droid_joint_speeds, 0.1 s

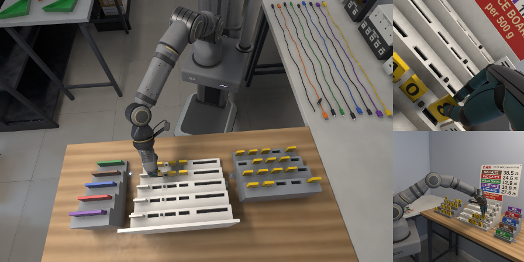R joints 5 47 -6 68 46 37 -64, 671 -16 926, 9 3 -100, 90 43 9, 0, tips 15 30 104, 13 46 106, 5 37 53. Torso joints 523. Base. Camera 822 185 1625, -43 -14 -89, -29 96 -1

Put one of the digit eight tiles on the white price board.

[0.08, 0.16, 0.05, -0.29, -0.07, 0.28, -0.20, 1.00, -0.015, 0.001, 0.000, 0.000, 0.000, 0.000, 0.000, 0.000, 0.000, 0.000, 0.000, 0.000, 0.00]
